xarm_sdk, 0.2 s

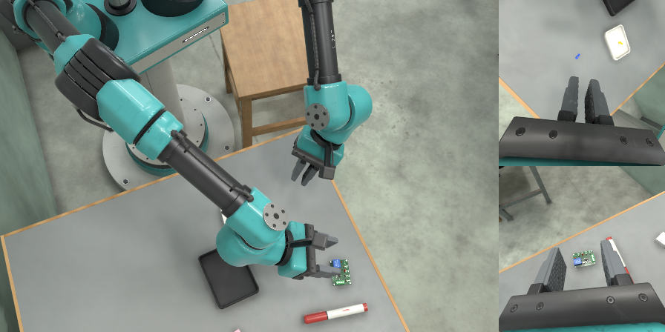R 878 -28 139, 55 67 -50, 80 -59 9, 50. L 698 51 99, 9 -58 -81, -82 -50 27, 13. Camera 1000 -296 1147, -34 23 -91, 59 81 -1
right.set_servo_cartesian([877.9, -27.6, 139.3, 170.0, -59.8, 62.3])
right.set_gripper_position(455)
left.set_servo_cartesian([698.0, 51.3, 99.5, 161.6, -31.7, -48.8])
left.set_gripper_position(121)

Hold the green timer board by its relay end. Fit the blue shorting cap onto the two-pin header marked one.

right.set_servo_cartesian([886.3, -0.7, 101.6, 176.4, -58.5, 60.3])
left.set_servo_cartesian([711.0, 24.2, 74.8, 173.1, -32.5, -72.0])
